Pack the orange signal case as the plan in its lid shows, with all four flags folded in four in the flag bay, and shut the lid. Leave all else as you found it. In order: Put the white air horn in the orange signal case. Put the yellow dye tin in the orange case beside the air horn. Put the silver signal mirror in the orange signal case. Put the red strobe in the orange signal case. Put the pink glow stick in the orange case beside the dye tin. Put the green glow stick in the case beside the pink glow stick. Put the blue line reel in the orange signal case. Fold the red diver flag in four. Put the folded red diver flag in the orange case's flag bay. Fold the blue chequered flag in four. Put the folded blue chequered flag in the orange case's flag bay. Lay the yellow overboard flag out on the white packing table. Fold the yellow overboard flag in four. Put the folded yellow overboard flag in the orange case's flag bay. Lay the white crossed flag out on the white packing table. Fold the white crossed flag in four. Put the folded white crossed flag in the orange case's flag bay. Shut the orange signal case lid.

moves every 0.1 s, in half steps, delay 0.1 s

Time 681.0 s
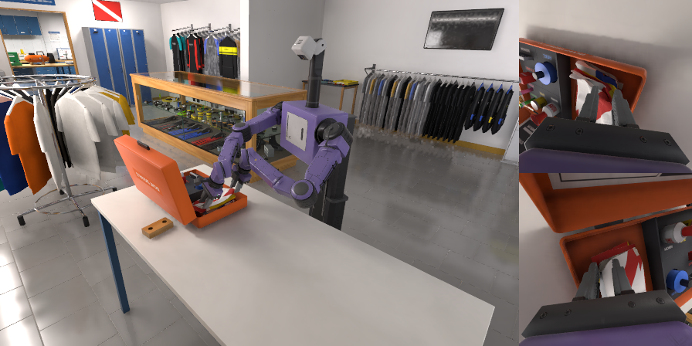C524 R440670543456588516443459571026e480604615 L473666576467591527562542434026e547631500

R517480486e506498492 L515480487e512496488
R517472486e506496492 L517472486e511494485
R517462486 L518462484e508486482
R520450485 L520452485e503480479
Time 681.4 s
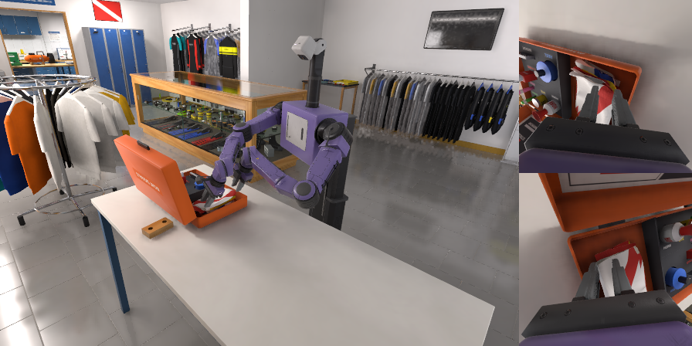C524 R442667541456588516443459571026e481604614 L475663573467590527562542434026e548630498

R524442486 L524444486e502476477
R532436486 L531438485e502472475
R540434485 L540434485e506470472
R549434483 L549434483e513468466
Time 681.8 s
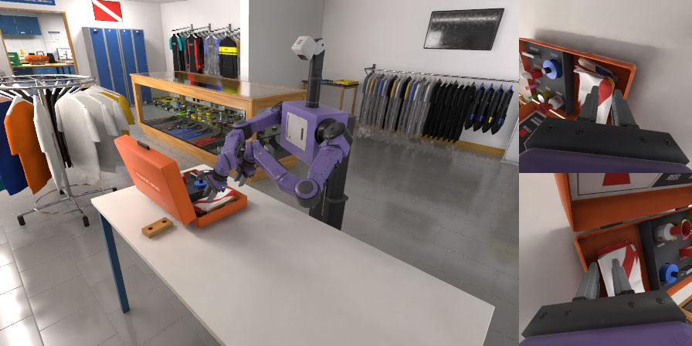C524 R446658538456588515443459571026e481601613 L479654571467590527562542434026e549627495

R556436481 L557436484e518468464
R558442482 L558442482e519466467
R555448485 L555450485e520470470
R542460488 L542462488e517476477
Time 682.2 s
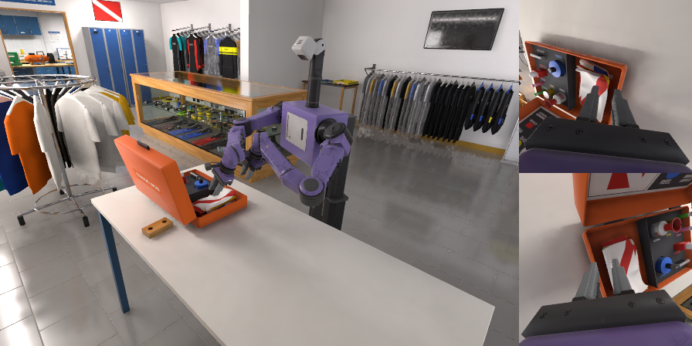C524 R454649535456588515443459571026e481597611 L487645568467590527562542434026e551622489

R532472492 L532472492
hold
L508492497
R503498499
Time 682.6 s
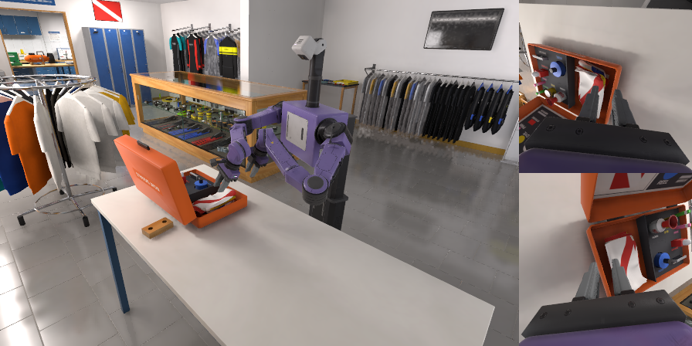C524 R459644534456588515443459571026e482594610 L492640567467590527562542434026e554619486

hold
hold
R499498506 L503498497503498499500
R496494514499500497500 L507496494505496498503
R491490529498500495500 L515494487512492497500
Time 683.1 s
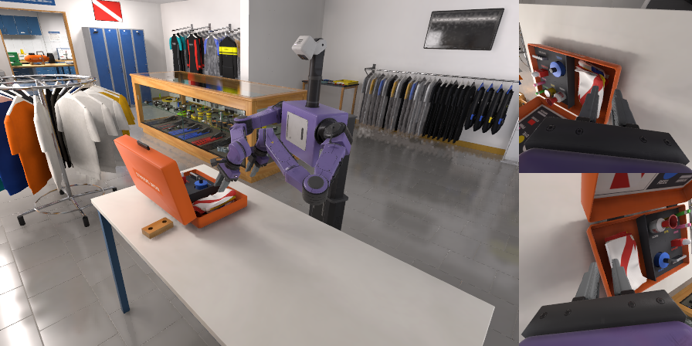C524 R459644534456588516443459571026e482594609 L492640566467590527562542434027e554618486

R487486540497500492496 L520492480518490495503
R485482554497500488500 L527488473526486492500
R480478564496500485500e453496567 L533486471531484490504
R480474570496500485500e453498576 L535484465534480489500e589468458
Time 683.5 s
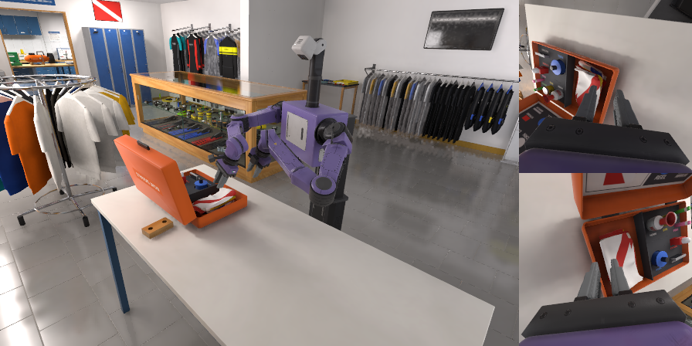C524 R457642540460590514441463572022e477593615 L495639563468589534567546442036e560618482

R479474572496500485497 L535484465534480489503e594452456
R478474574496500485500 L536484463534480489500e599436459
R478474574496500485500 L536482463535480489503e602430467
R478474574497500483500 L534482463535480489500e604426472
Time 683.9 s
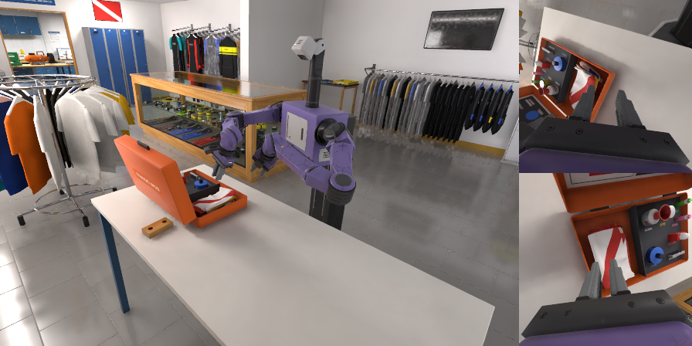C524 R454638551467594511438470573019e471592627 L501636558469583546576551459042e574612476

R481474572496500485496 L530482461535480489504e598426482
R483476573496500485500 L519482458535480489500e585430490
R485480572496500485500 L504482456535480489504e570440496
R492486573497500488500 L483480451535480489500
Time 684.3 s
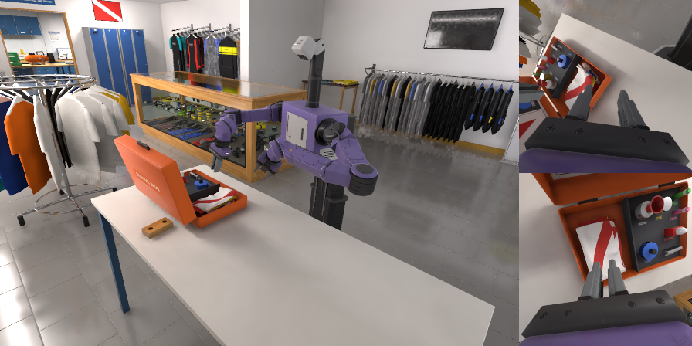C524 R451634562474596508436477573015e466591640 L505634552469575558582552477050e589601472

R497492571497500488495 L467480446534480489504
R501496571499500488500 L452478441534480489500
R504498570499500488500 L442478439534480489505
R504498570498500490500e499506572 L438478437535480489500
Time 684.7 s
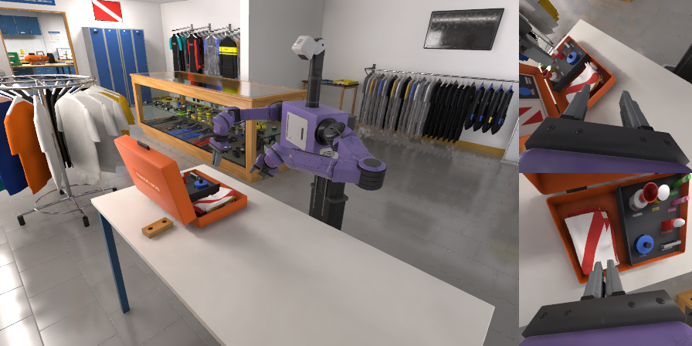C524 R451633573480598506435482573010e465591652 L500631543467566567587549495059e595595471

R504496570498500490500e501506571 L435478438535480489504
R506498570498500490500e504506574 L435478438535480491500
R506496570498500490503e507502573 L435476438533480490504
R506498570498500490503e510504572 L436476437533480490500e472506499
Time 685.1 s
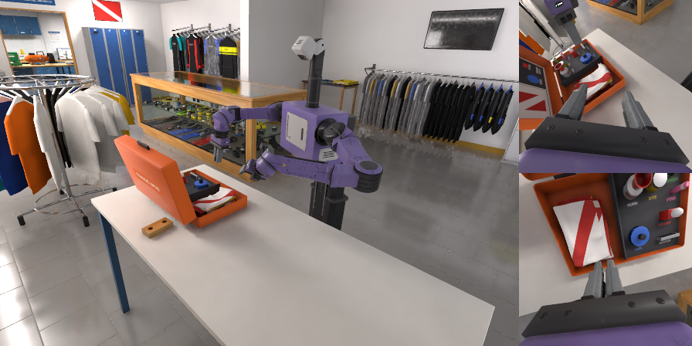C524 R452632584485599505434487574010e465592663 L490627534463555575589543513067e592598471

R506498570498500490488 L434476436535480489504
R506498570498500490500 L434478436535480489500
R506498570498498490500 L434478438535480489504
R506498566498500490500 L433480439534480489500
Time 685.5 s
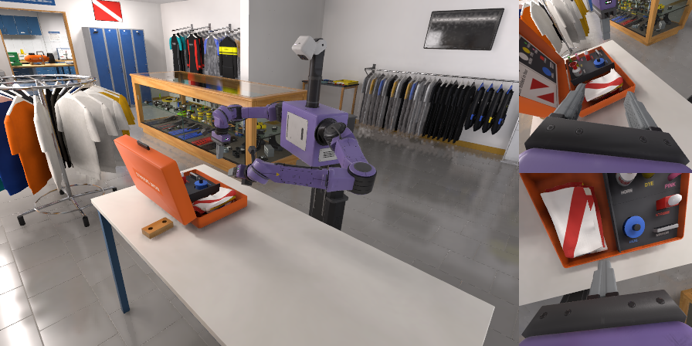C524 R453632595490599503433491574000e467592674 L480624524458543580590533530075e587599471

R505498563498500490500 L429480442534480489500
R506500555 L425484447533480490500
R506502551499500493500 L419486451533480490505e445528511
R508502545 L417490455533480490500e439532514
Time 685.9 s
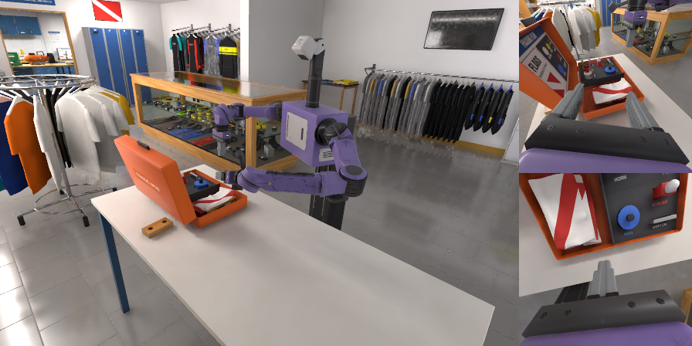C524 R454632604495600501433495574000e470592684 L469621516452531582588521544080e580602472

R508502541500498496500e518506534 L414490457534480489500
R507502538 L414494457535478489500
R507502538499500497500 L411492458535478489505
R507502538499500497500 L411494458533478490500
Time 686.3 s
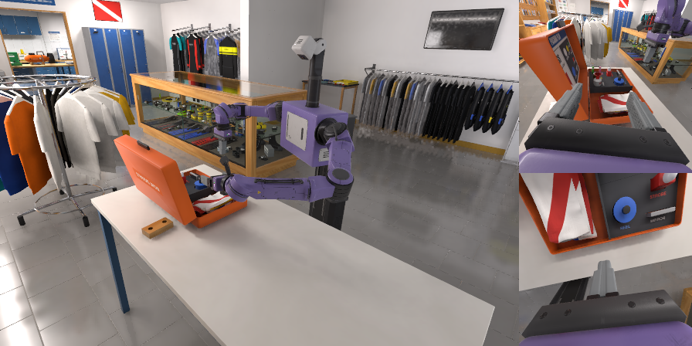C524 R455632611497600501432497573000e473592691 L455619509445520581583507555085e570606475

R507502538500500496500 L411492458533480490500
R507504538 L411494458533480490500
R508504536500500496500 L411494458534480489504e423514536
R507502534 L417496461531480490500
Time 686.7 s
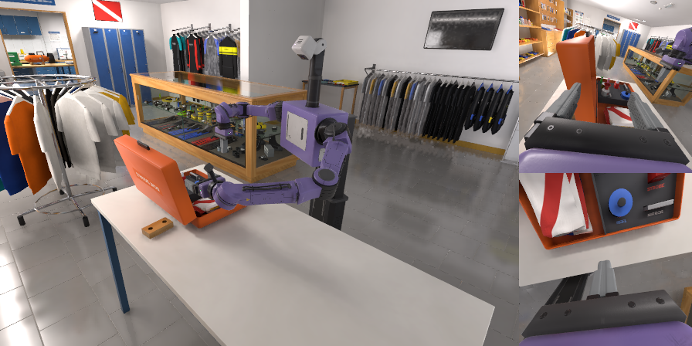C524 R456633617498600500432499573000e476592696 L442618503437509578577492563089e559609479

R506502531 L428494466528482491500
R505500524 L444496473520486494500
R503500517 L461496480515490496500
L477498488
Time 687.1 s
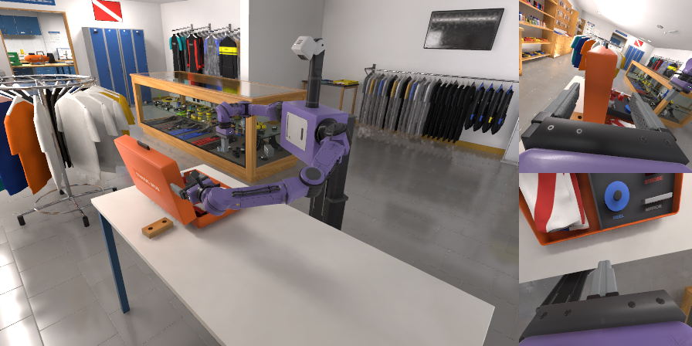C524 R457633621499600500432500573000e480592701 L431617498431501573571478567089e549610484

L487500494
hold
hold
hold
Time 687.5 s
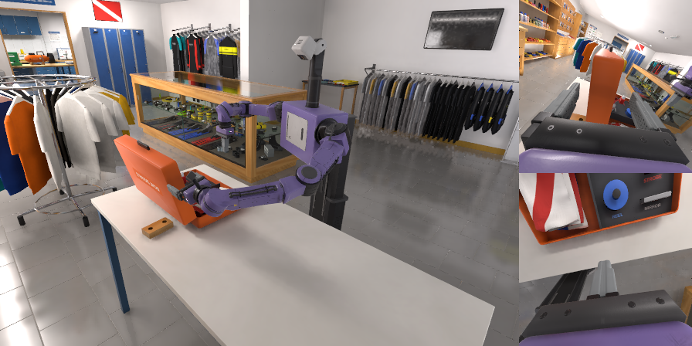C524 R457633622500600500432500574000e480592702 L428617497430500571569476568089e545610486

hold
L497500503
L492500508
L485500515
L477498523
L469500530
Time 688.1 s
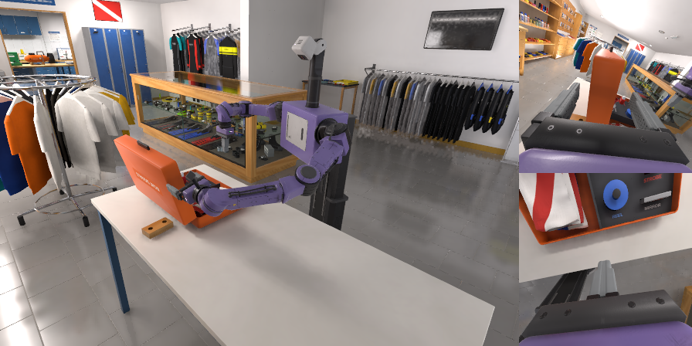C524 R457633622499600500432499573000e480592702 L427617498430500571569476568089e545609487

L464500537500500500496
L464500537
L467500536500500500495
L473500527
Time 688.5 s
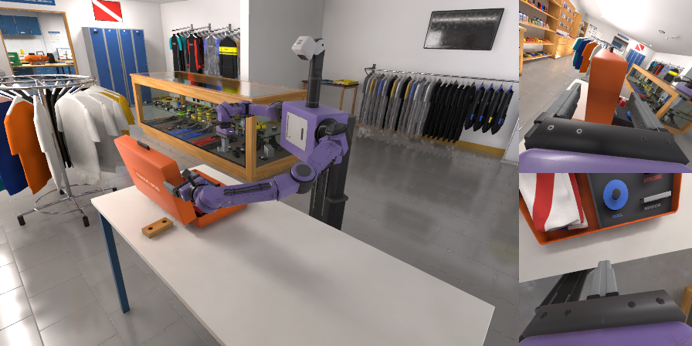C524 R457633622499600500432499573000e480592702 L423617503430500572569476568085e540609490

L479500523500500500495
L484500517
L489498515499498502497
L496496514497498503500
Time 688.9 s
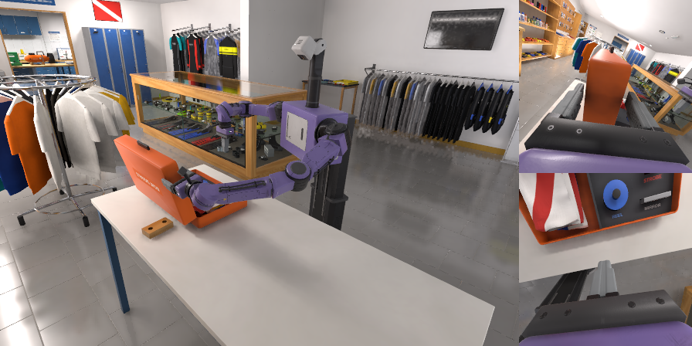C524 R457633622499600500432500573000e480592702 L419617507430500572569476568075e537608493

L503494517496500505500
L510492517493500506500
L515490520492500508500e524514485
R501500503 L520490524490500509500
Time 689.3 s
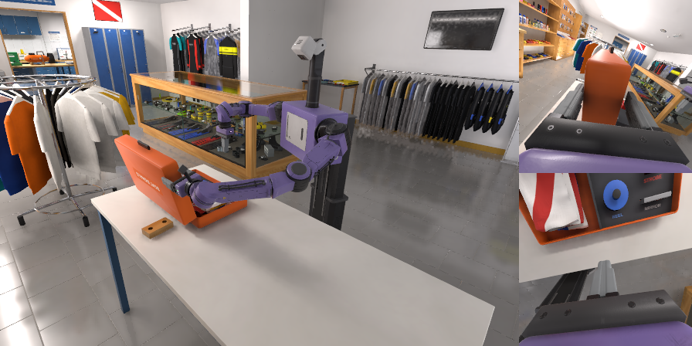C524 R457633622500600500432500573000e480592702 L418617508429500571569479569073e538609492

L523488528489502510500
L524490526489502510500
L522490525491502511500
L518492519491502509500
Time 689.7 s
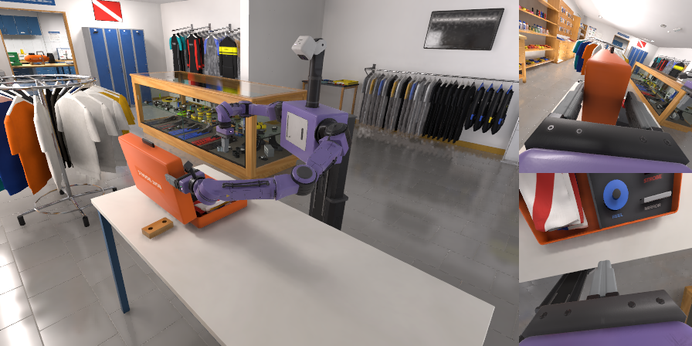C524 R457633622500600500432500573000e480592702 L421615512429500571570485570073e543611489

L513494515
hold
hold
hold
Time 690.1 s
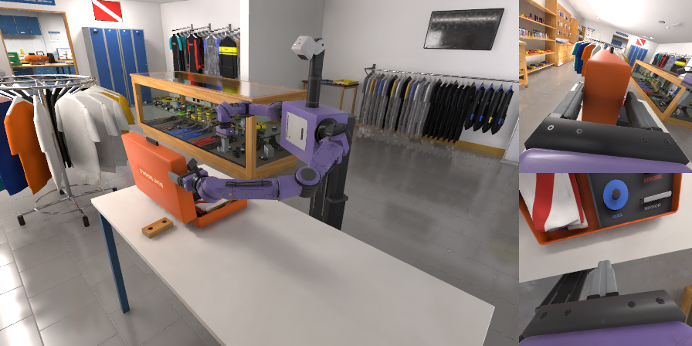C524 R457633622500600500432500574000e480592702 L424615514430500571571491570073e545611487

hold
L506498507497500503500
L511496514493500506500
L522494525489500510500
L533494534485500515500
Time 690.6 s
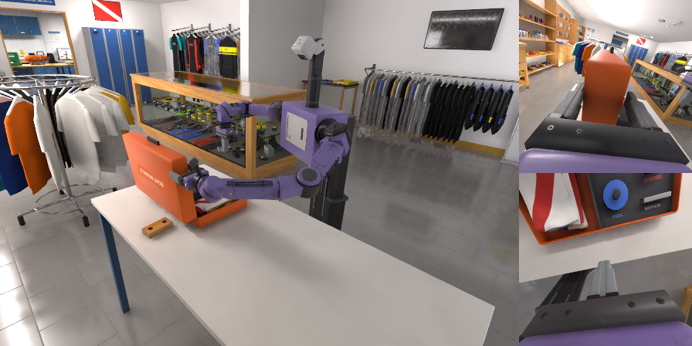C524 R457633622500600500432500573000e480592702 L424614515429500571571493570073e546612487

L543492545480502520500
L551494553476502524500
L557498558473502525500e554520482
L558500561473502527500e555522485
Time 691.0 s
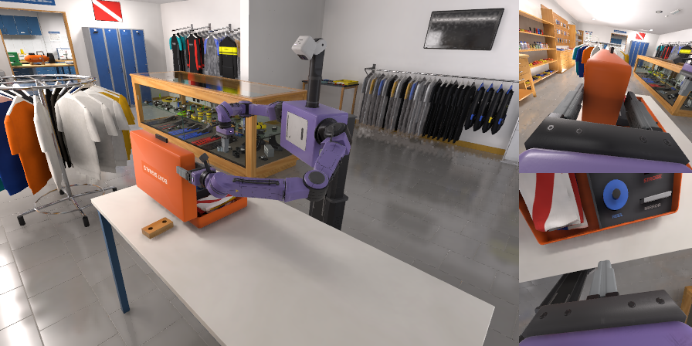C524 R457633622500600500432500573000e480591702 L431613521429500571571508570073e552613484

L558504561471500526500e553522489
L559508559471500526500
L557512558473500527500
L557516558473502527500
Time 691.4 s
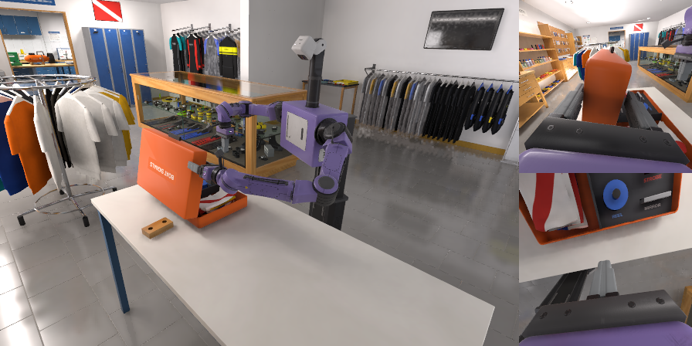C524 R457633622500600500432500574000e480591702 L440614530429500571568528568072e561616481

L555520557473502527500
L556526556471502526500
L554530555473502527500
L553534554473502527500
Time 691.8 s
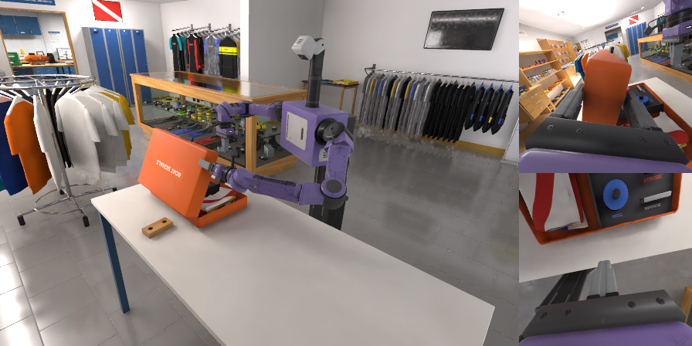C524 R457633622500600500432500573000e480591702 L449617539430500571562548562072e568619480

L551536553473500527500
L550540551473500527500
L546544549473500527500
L547548547473500527500
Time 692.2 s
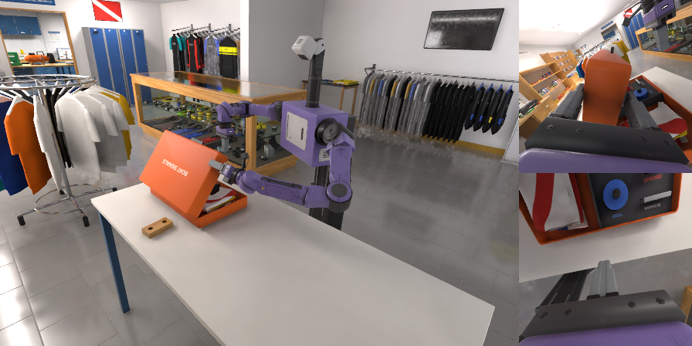C524 R457633622500600500432500573000e480591702 L457623547429500571554565554072e574623481

L543552545473500527500
L542554543471500526500
L540556542471502526500
L538558539473500527500e530530522
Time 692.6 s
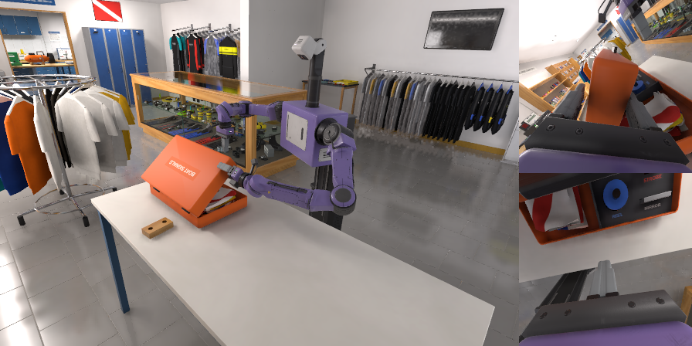C524 R457633622500600500432500573000e480591702 L463631553429500571543580543072e580628484

L537562536473500527500e530534526
L535566535473500527500e529534528
L532568532473500527500e528534530
L529568528473500525500e526532531
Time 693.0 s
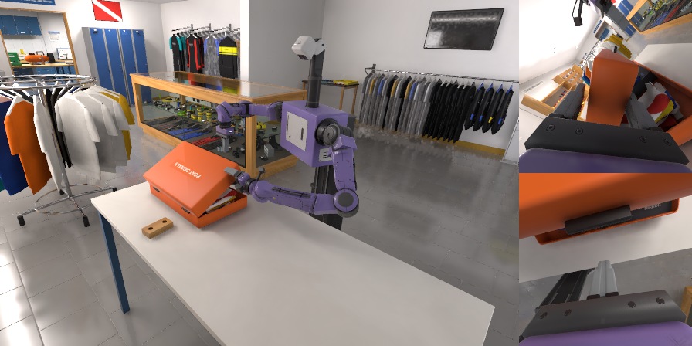C524 R457633622500600500432500574000e480592702 L469641559429500571530590530072e585633488

L526568525474500524500e522530529
L522564521474502524500e518526528
L518558519478502521500e513522525
L515552515480502520500e511520525
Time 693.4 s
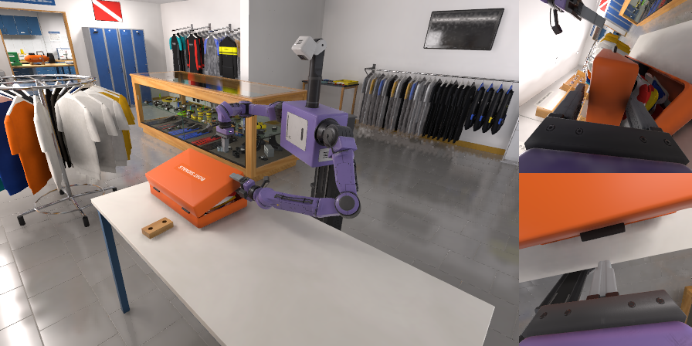C524 R457633622500600500432500573000e480592702 L473651563430500571518597517073e589638492

L512546512484500517500e510518522
L509540509485500513500
L508530508489500510500
L505524504490500509500
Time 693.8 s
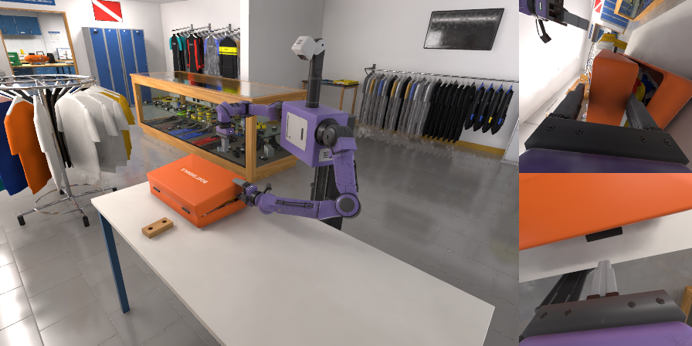C524 R457633622500600500432500573000e480592702 L475658565430500571509599509073e590641496

L503518503e502504505
L504512502496500505500e499502502
hold
hold
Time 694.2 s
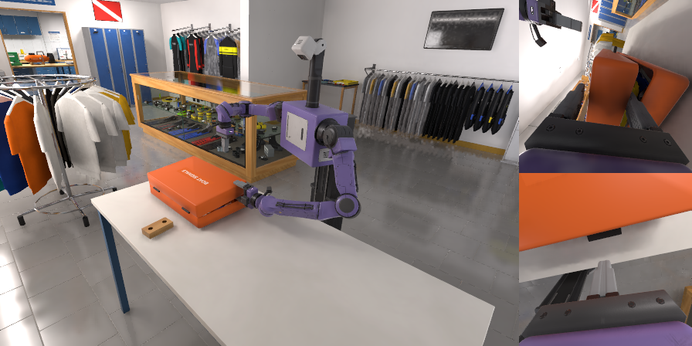C524 R457633622499600500432500573000e480592702 L475661565430500571505600505073e591642498

hold
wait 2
L503500497
L507500494e502492490
L510500491e506488487
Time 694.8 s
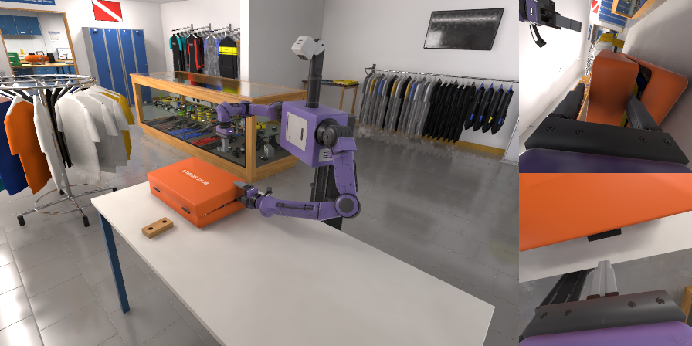C524 R457633622500600500432500574000e480592702 L476662565430500571505600505073e591643498

L512498488
L515498485
L516500483
L518500484
